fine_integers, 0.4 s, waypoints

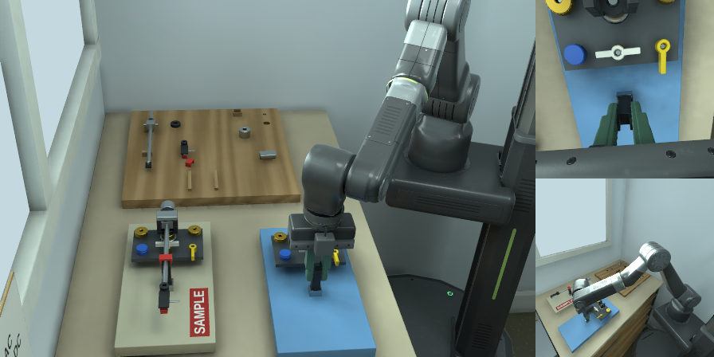R 266 590 77, 1 -1 -100, -94 -33 0, 15. Base. Camera 162 1512 888, 18 -81 -55, -97 -24 4
26621,59029,7731,25592,-18177,129,1536,0,0,0

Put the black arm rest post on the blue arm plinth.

26659,59014,7663,25596,-18185,163,2636,-5,4,1
